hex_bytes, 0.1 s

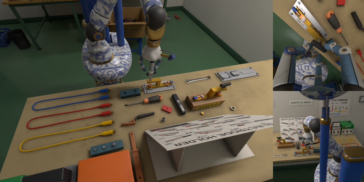R 71 450 488, 0 100 -1, -86 -1 -51, 38, tips 0 -27 147, 23 14 147, -23 14 146. Base. Camera 583, 1 78 62, 100 -1 0

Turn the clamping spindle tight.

80D81F7D77FD800520BCB800800800800800800800800800800800800
